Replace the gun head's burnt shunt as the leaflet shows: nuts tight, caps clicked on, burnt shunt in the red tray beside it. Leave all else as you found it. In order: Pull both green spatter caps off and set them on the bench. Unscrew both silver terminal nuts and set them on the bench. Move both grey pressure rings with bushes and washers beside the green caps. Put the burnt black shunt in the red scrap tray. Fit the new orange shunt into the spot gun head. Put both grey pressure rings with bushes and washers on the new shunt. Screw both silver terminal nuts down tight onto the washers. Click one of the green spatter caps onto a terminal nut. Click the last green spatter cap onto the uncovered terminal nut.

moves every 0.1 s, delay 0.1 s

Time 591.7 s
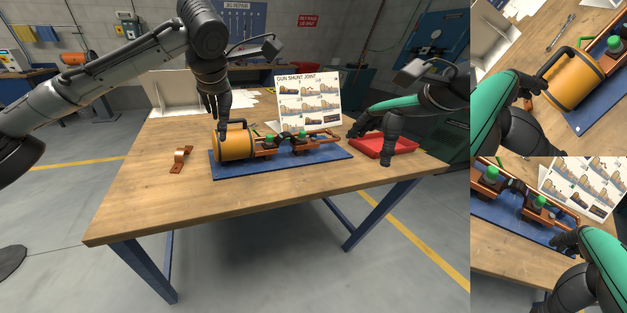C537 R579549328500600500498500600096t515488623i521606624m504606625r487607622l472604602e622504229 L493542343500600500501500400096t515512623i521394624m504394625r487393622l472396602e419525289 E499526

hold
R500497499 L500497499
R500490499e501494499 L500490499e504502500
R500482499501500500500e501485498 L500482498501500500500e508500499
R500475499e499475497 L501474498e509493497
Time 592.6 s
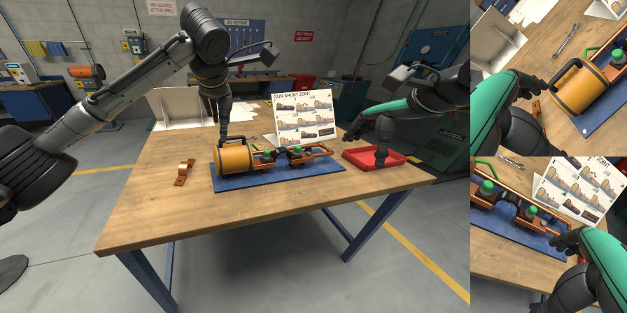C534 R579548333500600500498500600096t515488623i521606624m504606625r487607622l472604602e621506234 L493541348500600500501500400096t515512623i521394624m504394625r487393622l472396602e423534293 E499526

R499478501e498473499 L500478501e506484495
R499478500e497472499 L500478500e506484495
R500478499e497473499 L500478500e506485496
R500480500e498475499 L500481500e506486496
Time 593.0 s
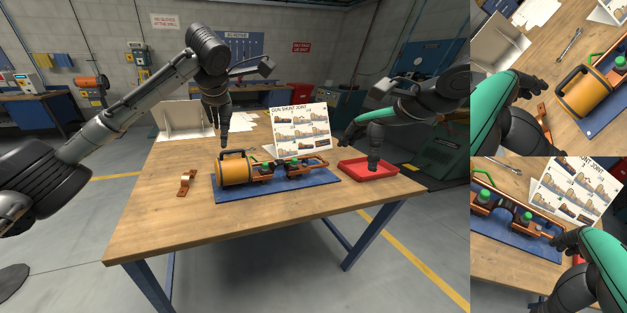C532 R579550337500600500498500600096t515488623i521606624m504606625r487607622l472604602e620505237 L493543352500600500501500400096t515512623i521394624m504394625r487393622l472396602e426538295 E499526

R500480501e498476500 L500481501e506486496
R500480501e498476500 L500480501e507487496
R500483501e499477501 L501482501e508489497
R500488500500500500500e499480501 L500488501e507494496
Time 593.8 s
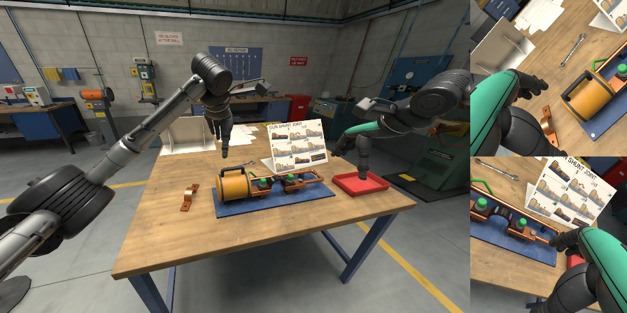C529 R579555342500600500498500600096t515488623i521606624m504606625r487607622l472604602e619504242 L493548357500600500501500400096t515512623i521394624m504394625r487393622l472396602e431546297 E499526

hold
hold
B501498501
B505491503
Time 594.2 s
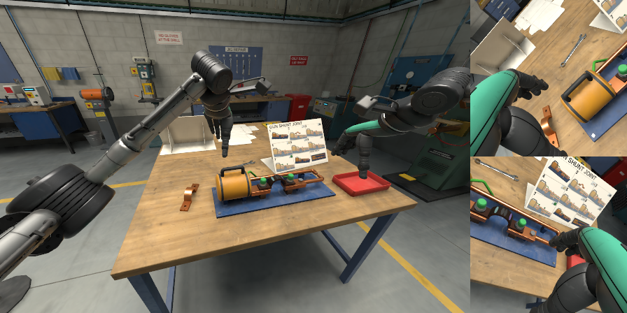C529 R579555342500600500498500600096t515488623i521606624m504606625r487607622l472604602e619504242 L493547357500600500501500400096t515512623i521394624m504394625r487393622l472396602e431546297 E499526

B511482506
B517473510
B522465513
B527457516
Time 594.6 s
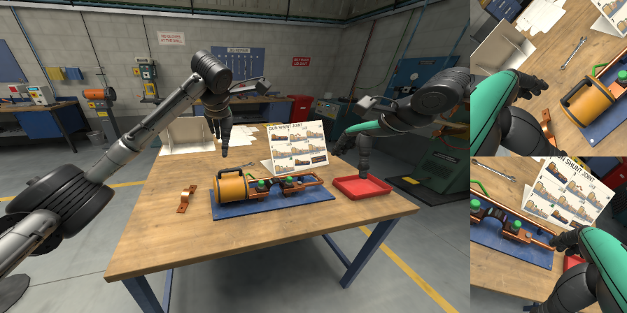C529 R579554342500600500498500600096t515488623i521606624m504606625r487607622l472604602e618504241 L493547357501600500501500400096t515512623i521394624m504394625r487393622l472396602e430546297 E499526

B531451518
B534446520
B537442521
B539439523
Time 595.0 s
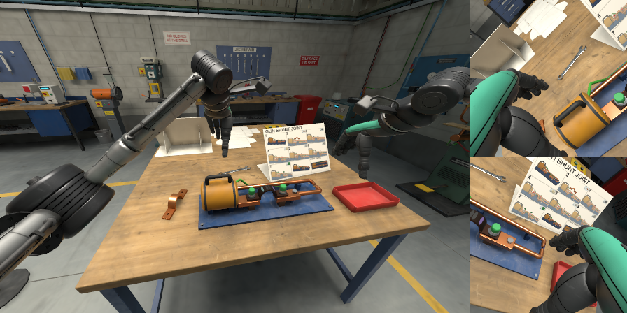C529 R579554342500600500498500600096t515488623i521606624m504606625r487607622l472604602e617504240 L493547357500600500501500400096t515512623i521394624m504394625r487393622l472396602e429546296 E499526

B540438523
B539438523
B538440522
B536443521
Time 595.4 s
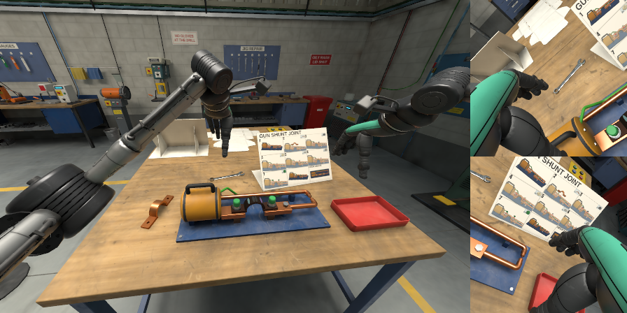C530 R579555342500600500498500600096t515488623i521606624m504606625r487607622l472604602e616504239 L493547357500600500501500400096t515512623i521394624m504394625r487393622l472396602e428546296 E500526

B533448519
B529454517
B525461515
B520468512
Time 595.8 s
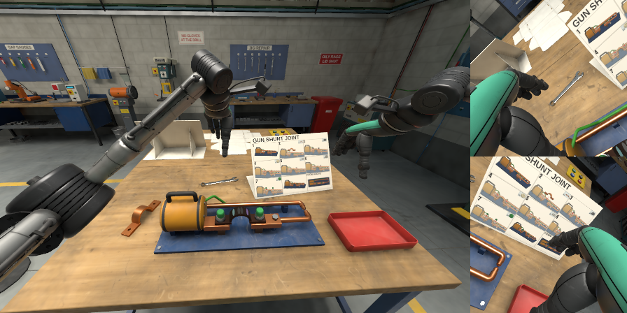C530 R579555342500600500498500600096t515488623i521606624m504606625r487607622l472604602e616504240 L493547357500600500501500400096t515512623i521394624m504394625r487393622l472396602e429546296 E500526

B514477508
B508487505
hold
hold
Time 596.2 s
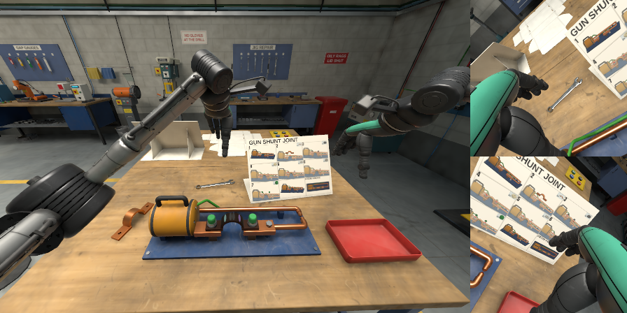C530 R579555342500600500498500600096t515488623i521606624m504606625r487607622l472604602e618504241 L493547357500600500501500400096t515512623i521394624m504394625r487393622l472396602e430546297 E500527

hold
hold
hold
hold
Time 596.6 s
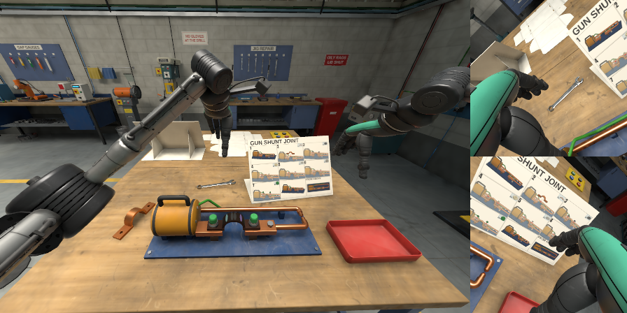C529 R579554342500600500498500600096t515488623i521606624m504606625r487607622l472604602e619504242 L493547357500600500501500400096t515512623i521394624m504394625r487393622l472396602e431546297 E499526

E500513
E501536
E502559
E502564
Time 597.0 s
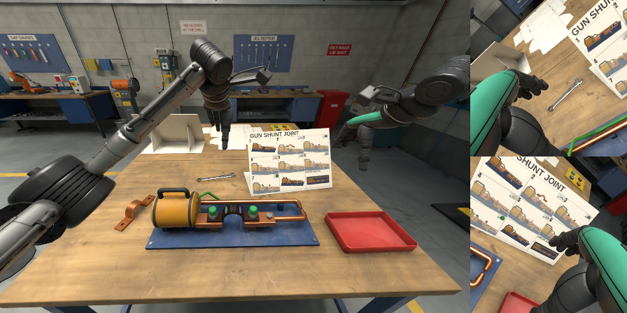C533 R579553342500600500499500600096t515488623i521606624m504606625r487607622l472604602e619503242 L493546358500600500501500400096t515512623i521394624m504394625r487393622l472396602e431544298 E500530

E502548
hold
hold
hold
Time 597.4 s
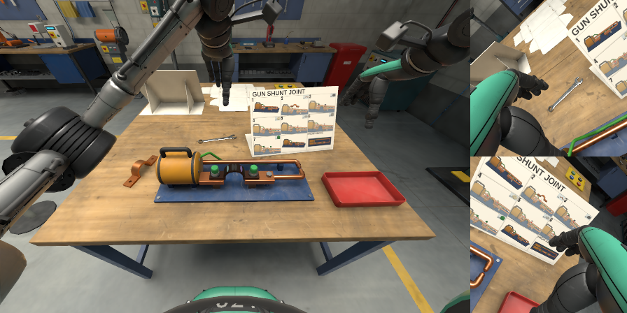C545 R580549344500600500499500600096t515488623i521606624m504606625r487607622l472604602e619498243 L494541360500600500500500400096t515512623i521394624m504394625r487393622l472396602e432540301 E500542

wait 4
Lr500502500
Li501500500m501500500r500520501l501508504
Li502500500r501552487l503537506
Li502500500m502500500r502562457l507561486
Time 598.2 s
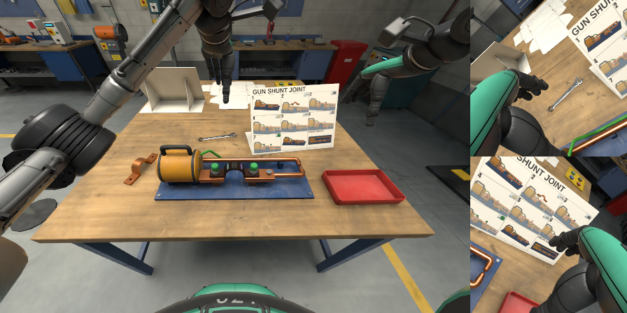C545 R580548344500600500500500600096t515488623i521606624m504606625r487607622l472604602e619498243 L494541360500600500500500400096t515512623i521394624m504394625r488399622l472397603e432540301 E500542

Lr502541447l506553460
Ll505526456
Lr501501488l501504474
Lr500500498l500500492
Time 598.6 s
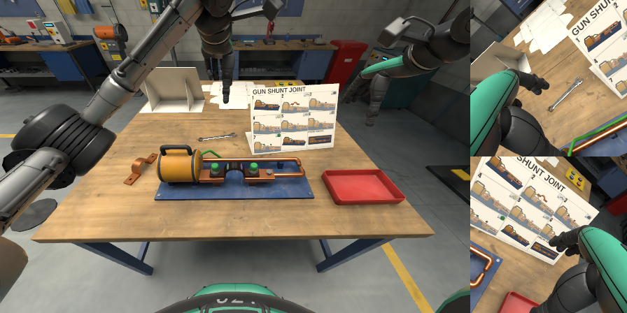C545 R580548344500600500500500600096t515488623i521606624m504606625r487607622l472604602e619498243 L494541360500600500500500400096t515512623i523394624m506394625r490460571l479462571e432540301 E500542

Lr500500498
Rr500499500 Lr500500498l500500498
Ri501500500m501500500r500480501l501492504 Lr500500498
Ri502500500m502500500r501448487l503463506 Lr500500498l501500498
Ri502500500r502438457l507439486 Ll500500498
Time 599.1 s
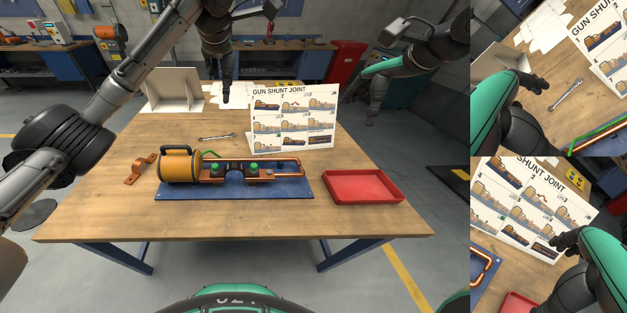C545 R580548344500600500500500600096t515488623i521606624m504606625r487601622l472603603e619498243 L494541360500600500500500400096t515512623i523394624m506394625r490460568l479461562e432540301 E500542

Rr502459447l506447460
Rr502486461l505474456
Rr501499488l501496474
Rr500500498l500500492
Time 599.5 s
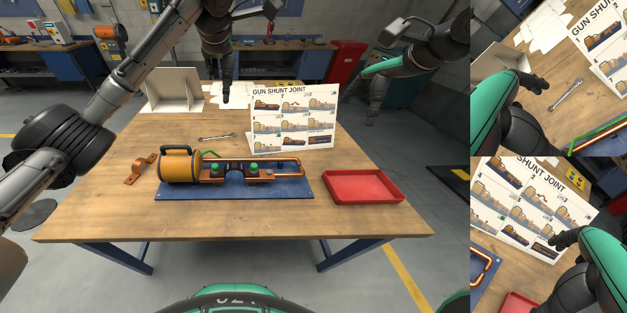C545 R580548344500600500500500600096t515488623i523606624m506606625r490540571l479538571e619498243 L494541360500600500500500400096t515512623i523394624m506394625r490460566l478461560e432540301 E500542

Rr500500498l500500498
R502500499r500500498l500500498
R506500498500501500500r500500498
R513501496500502501500r500500498l500500498
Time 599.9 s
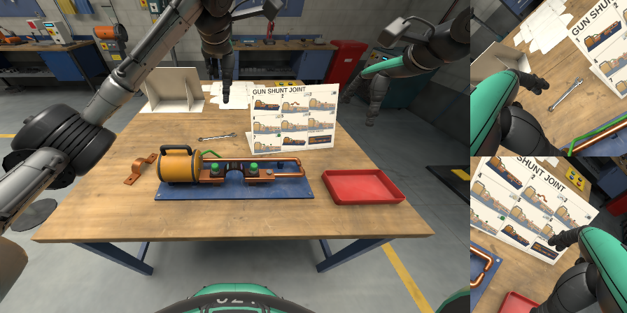C545 R580548344500600500500500600096t515488623i523606624m506606625r490540568l479538563e619498243 L494541360500600500500500400096t515512623i523394624m506394625r490460566l478461560e432540301 E500542

R520503494500503502500l500500498e508512489
R524506493500503503500e510517486
R525509491500503503500e512523485
R524514490500502504500e513530485
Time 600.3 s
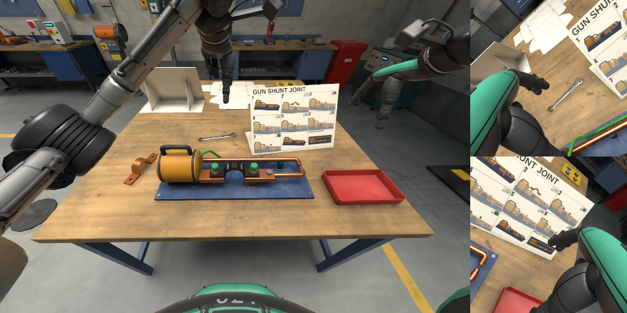C545 R587549342498600500503500600096t515488623i523606624m506606625r490540566l479539560e622503239 L494541360500600500500500400096t515512623i523394624m506394625r490460566l478461560e432540301 E500542

R520518490499501505500e512533487
R512523492499499506500e511540491
R501526494498496506500e509544497
R488528498498493506500e506544506
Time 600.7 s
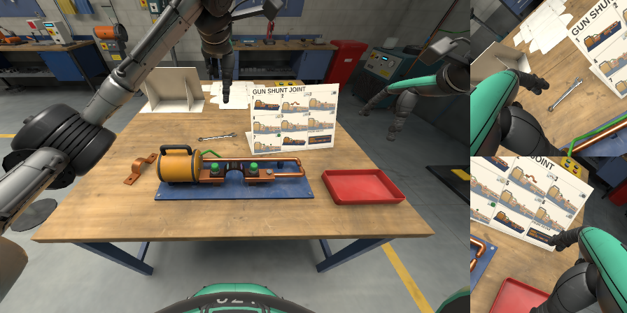C545 R595556338490600500504500600096t515488623i523606624m506606625r490540566l479539560e627517234 L494541360500600500500500400096t515512623i523394624m506394625r490460566l478461560e432540301 E500542

R476528501498490506500e502545512 Le500500500
R463525504499487505500e498545520
R450519507500483504500e494543527
R442516508501481502500e489536535
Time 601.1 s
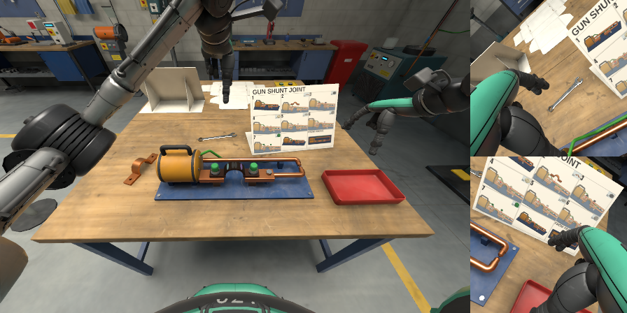C545 R585567338482598496491502600096t515488623i523606624m506606625r490540566l479539560e628535239 L494541360500600500500500400096t515512623i523394624m506394625r490460566l478461560e432540301 E500542

R437510508502479500500e486528538
R434504506503478498500e483520541
R435499503503478497500e481513541
R438496501504479495500e481507539
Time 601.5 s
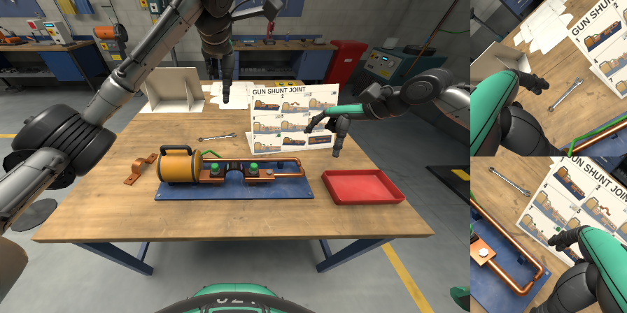C545 R561572341483598493463500593096t515488623i523606624m506606625r490540566l479539560e623548254 L494541360500600500500500400096t515512623i523394624m506394625r490460566l478461560e432540301 E500542

R444495499505481494500e481502535
R452495497505483494500e483497530
R460494496505486494500e484496525
R469495495504489495500e487496520
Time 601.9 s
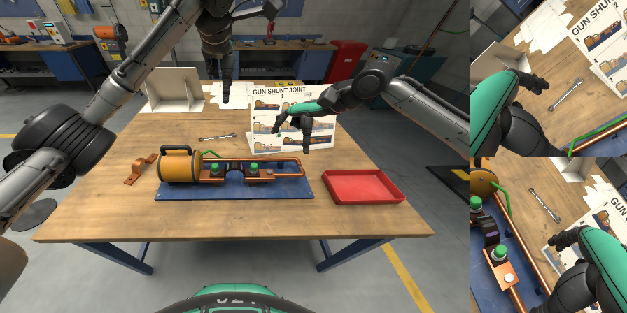C545 R538570341493600496439499579096t515488623i523606624m506606625r490540566l479539560e615549269 L494541360500600500500500400096t515512623i523394624m506394625r490460566l478461560e432540301 E500542

R478496496503492496500e490496514
R488498497502495498500
R495498499
hold
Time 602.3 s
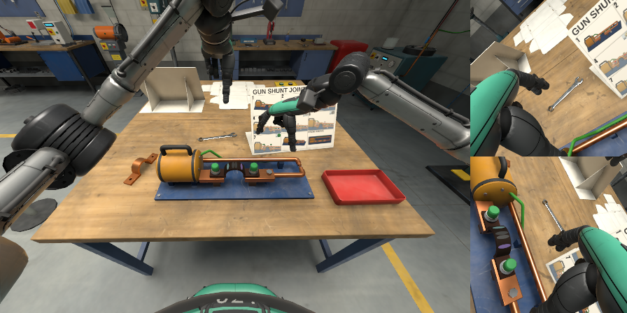C545 R529569340500600500429500571096t515488623i523606624m506606625r490540566l479539560e611547275 L495541360500600500500500400096t515512623i523394624m506394625r490460566l478461560e432540301 E500542

R500500500500500500500
hold
hold
R496503502t500505501i500492501m500495500 L496511494500507500500t500495501i501508501m500505500
R491508504t500510501i500486501m500489500 L493525488500515500500t500490501i501514501m500511500
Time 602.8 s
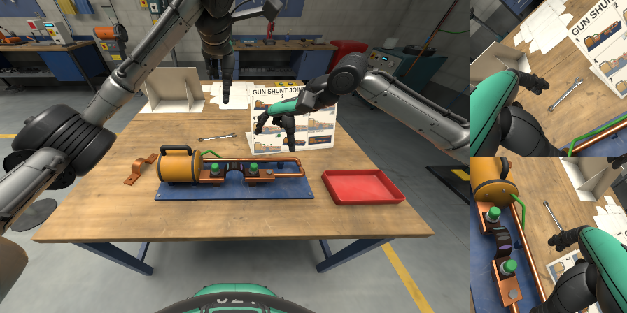C545 R528569340500600500429500570096t515488623i523606624m506606625r490540566l479539560e611548275 L494541360500600500500500400096t515512623i523394624m506394625r490460566l478461560e432540301 E500542

R485514507t500511501i501486501m500488500 L488540483500524500500t500489501i500514501m500512500
R482517508t500513500i501489500m500488500 L485546480499529500500t500487500i500512500m500512500
R483522508t500512500i500489500m500488500 L484551477499531500500t500488500i500511500m500512500
R486524507t500512500i500489500m500488500 L485551477499532500500t500488500i500511500m500512500
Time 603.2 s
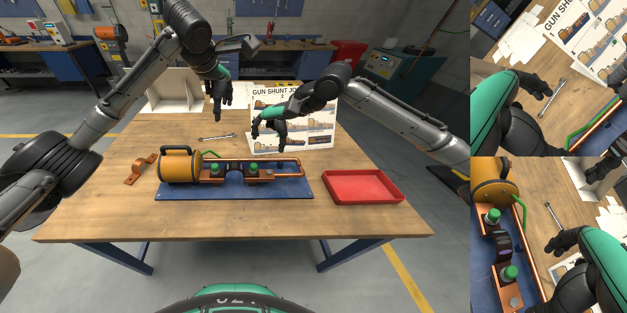C545 R524574342500600500429500570076t515500624i524589626m506593625r490540566l479539560e607550278 L490555355500600500471500404076t515500624i524411626m506407625r490460566l478461560e420552295 E500542

R490526505t500513500i500489500m500488500 L487550479499531499500t500487500i500511500m500512500
R493526504t500512500i500495500m500489500 L489547483499528499500t500488500i500505500m500511500
R496525502t500504500i500495500m501495500 L492546488500518499500t500496500i500505500m500505500
R499523501t500502500m501496500 L495544493t500498500m500504500
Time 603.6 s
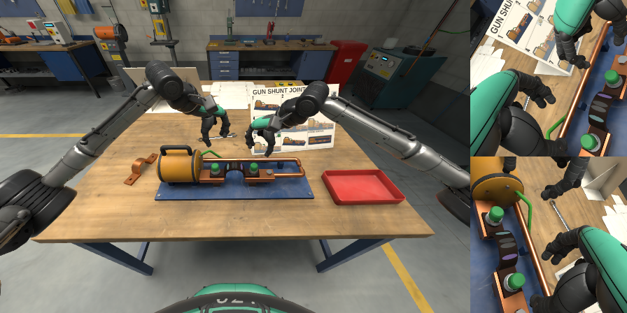C545 R519584345500600500429500570046t515516624i524577626m506578625r490540566l479539560e604554280 L485575346500600500434500425046t515484624i524424626m506422625r490460566l478461560e407563284 E500542

R500519500t500501500 L498539496t500499500
R501515500t501513498i499493499m500493498r500501498l501501498 L500531498t501487498i499507499m500507498r500500498l501499498
R500508499t500501500i500499500m500499500r500501500l500500499 L500518499t500499500i500501500m500501500r500499500l500499499
R500503500t500499500i500501500r500500501 Lt500501500i500498500r500500501
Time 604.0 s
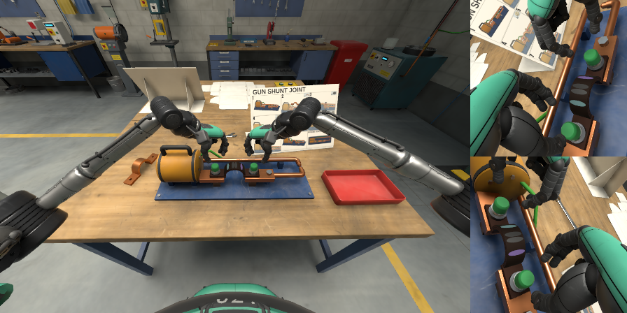C545 R518592345500600500429500570037t515521624i524572625m507573625r490540565l479539560e604558279 L484591345500600500430500429037t515479624i524428625m506427625r490460566l479461560e404569277 E500542

R500500500l500500501 L500500500t499505501r500500501
Li500498500
hold
R499505498 L498505498
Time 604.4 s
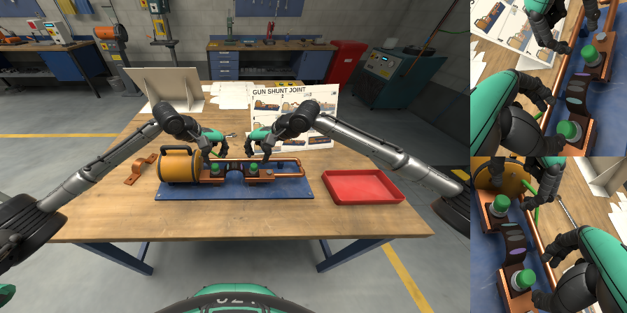C545 R518593345500600500429500570039t515520624i524573626m507573625r490540566l479539560e604558278 L484593345500600500430500429039t515481625i524426625m506427625r490460566l478461559e404570276 E500542

R496514494500500499500 L496514496
R495522493 L494521495
R496522495e500505498 L496521497
R498516498 L498516498
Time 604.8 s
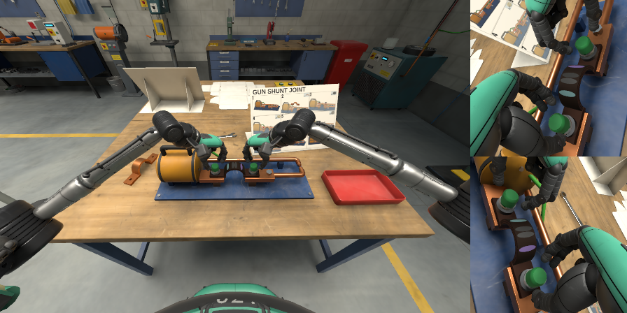C545 R517599343501600500429500570039t515520624i524573626m507573625r490540566l479539560e603560278 L482599343500600500430500429039t515481625i524426625m506427625r490460566l478461559e402571274 E500542

R500508499
hold
hold
R500499500
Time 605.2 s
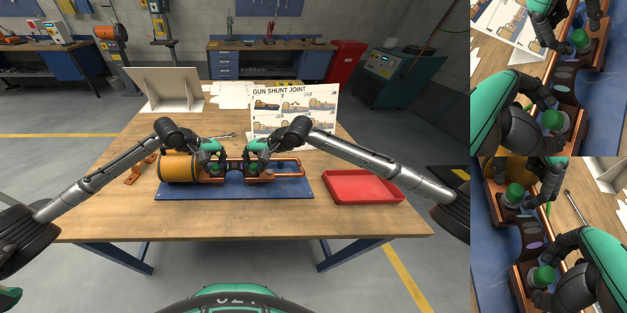C545 R517602342500600500429500570039t515520624i524573626m507573625r490540566l479539560e604560277 L482601343500600500430500429039t515481625i524426625m506427625r490460566l478461559e402572272 E500542

hold
hold
hold
R500499500 L500500500
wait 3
Rt500505500i500495500m500495500 Lt500494500i500505500m500505500
hold
Rt500505500i500495500m500495500 Lt500494500i500505500m500505500
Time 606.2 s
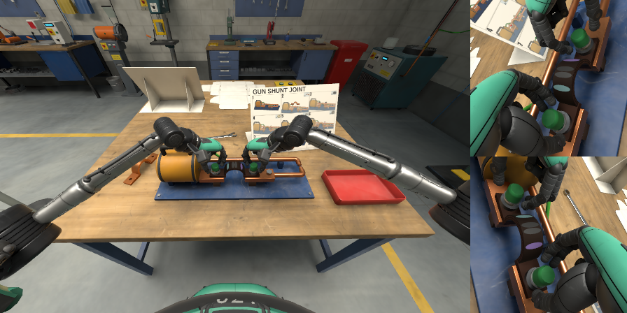C545 R517602343500600500429500570037t515521624i524572626m507572625r490540566l479539560e604560277 L482601343500600500430500429037t515479625i524427625m506428625r490460566l478461559e402572272 E500542

Rt500504500i500494500m500495500 Lt500495500i500505500m500505500
Rt500503500i500495500m500495500 Lt500495500i500505500m500505500
Rt500503500i500494500m500495500 Lt500495500i500505500m500502500
Rt500504500i500499500m500497500 Lt500495500i500501500m500500499
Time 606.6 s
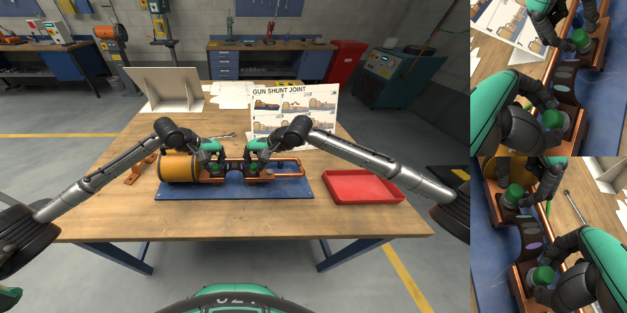C545 R517602343500600500429500570024t515526624i524566626m507566626r490540566l479539560e604560277 L482601343500600500430500429023t515472625i524434626m506433626r490460566l478461559e402572272 E500542

Rt500499500i500498499m500499499 Lt500493498i500504499m500505498
Rt501512497i499492498m499493497r500500498l500500499 Lt502480493i499511497m500512496r500500497l501500498
R500500500t502525491i498485495m499487494r500500497l501500497 Lt503468486i497517494m499518493
Rt503531488i497482494m499484493 Lt504466484i497518493m499518492r500500497l501499497
Rt503531487r500500497l501501497 Lt503466484i497519493m499519492r500500497
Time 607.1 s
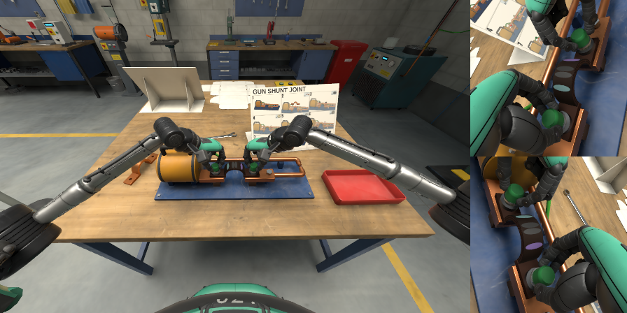C545 R517602343500600500429500570019t516529624i524563625m506563625r490540564l479539558e604560277 L482602343500600500430500429018t516469624i524436625m505435625r490460564l479460557e402572272 E500542

R500497500t503532487i497482494m499484493r500500497l501500497 L500497500r500500497l501500498
R500493500t503532486i497482493r500500497 L500493500r500500497l500500498e499494503
R500489500t503533486m499483492r500500497l500500498 L500489500r500500497l500500498
R500487499t503533485r500500497l500500498 L500488500
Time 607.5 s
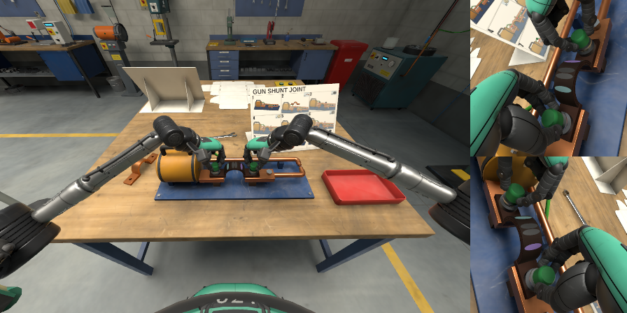C545 R517600343500600500429500570018t516530624i525562625m505563625r490540561l479539555e603560277 L482600343500600500430501429017t516468624i524437625m504436625r490460560l479460555e401572273 E500542

R500491499 L500492500r500499497l500499498
Ri496482493r500501498l500501498
L500499500
Lt502467485r500499499l500499498
